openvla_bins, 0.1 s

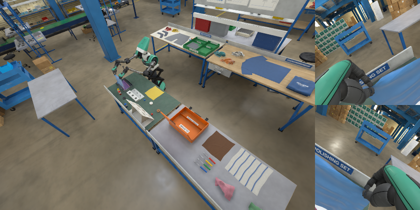R -757 -554 2364, 5 84 55, -70 42 -57, 0, tips 15 46 123, 16 60 125, 7 45 63, -10 43 56, -22 42 51. L -631 -449 2251, -21 63 75, 79 -34 51, 0, tips 17 -40 125, 19 -53 125, 6 -45 63, -10 -43 56, -22 -42 51. Base. Camera 1656, -12 -62 -78

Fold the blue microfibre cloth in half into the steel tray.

127 131 130 128 128 128 0 128 127 128 128 129 128 128 128 128 128 128 128 128 128 128 128 131 130 128 128 128 0 128 130 129 128 126 129 128 128 128 128 128 128 128 128 128 128 128 128
